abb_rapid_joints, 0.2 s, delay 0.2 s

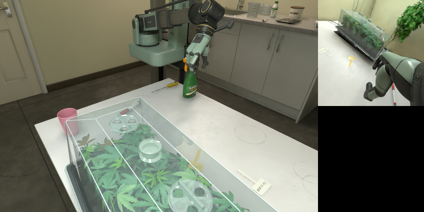R joints -77 103 84 163 -32 -84 68, 287 668 247, -3 9 -100, 99 16 -1, 29, tips 16 17 107, 16 78 109, 6 44 74, -10 40 66. Torso joints 532. Camera 886 1164 566, -53 -66 -53, -78 63 0
MoveAbsJ [-77.4,103.1,84.3,162.8,-31.5,-84.1,68.0], vmax, fine, tool0;
g_MoveTo 28.8;
Set_thumb [15.9,17.0,107.4];
Set_index [15.7,78.0,108.7];
Set_middle [5.9,43.5,74.1];
Set_ring [-10.2,40.1,66.2];
Set_torso [532.5];

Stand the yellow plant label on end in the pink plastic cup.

MoveAbsJ [-72.2,95.6,109.8,186.9,-26.6,-67.6,63.4], vmax, fine, tool0;
g_MoveTo 27.6;
Set_thumb [15.8,17.8,106.6];
Set_index [15.9,77.1,107.3];
Set_middle [5.9,43.6,74.9];
Set_ring [-9.2,40.1,66.2];
